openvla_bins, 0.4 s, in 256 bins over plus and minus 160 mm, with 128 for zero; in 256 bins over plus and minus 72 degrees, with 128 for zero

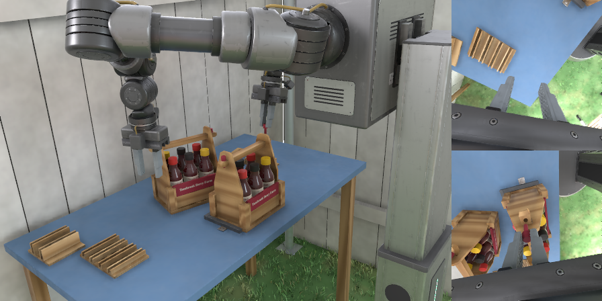R 131 -89 1445, -11 98 18, 75 20 -63, 13. L -196 53 1135, 6 93 37, 92 9 -38, 42. Base. Camera 741, -5 -93 -37

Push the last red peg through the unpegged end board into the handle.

129 144 134 129 127 128 1 128 128 128 128 128 128 97 128 128 128
